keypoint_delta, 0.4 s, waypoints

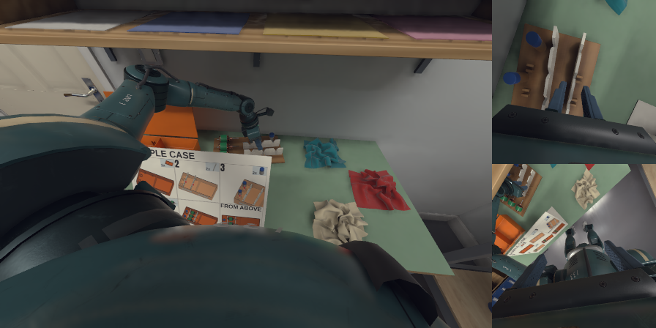R 128 -29 148, 0 100 0, 82 0 -57, 110. L 60 508 539, 33 94 3, 8 1 -100, 30. Base. Head 35 50. Camera 591, 0 77 64, 100 0 0

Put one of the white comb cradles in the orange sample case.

R500500500 L510505500501500501501500501 B500500500 E499500
